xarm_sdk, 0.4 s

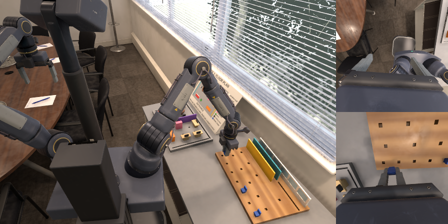R 162 -576 88, 0 0 -100, -98 -19 0, 20. L 277 270 514, 0 0 -100, 0 -100 0, 110. Base. Camera -568 -225 958, 79 -5 -62, -8 -100 -2
right.set_servo_cartesian([161.8, -575.9, 87.6, -179.9, 0.0, -78.8])
right.set_gripper_position(151)
left.set_servo_cartesian([276.8, 269.8, 513.5, -179.9, 0.1, 0.0])
left.set_gripper_position(850)
base.move(0.0, 0.0, 0.0)

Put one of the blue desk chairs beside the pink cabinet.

right.set_servo_cartesian([231.2, -552.6, 98.9, -180.2, 0.1, -43.3])
right.set_gripper_position(0)
left.set_servo_cartesian([277.1, 270.1, 513.4, -179.9, 0.0, 0.0])
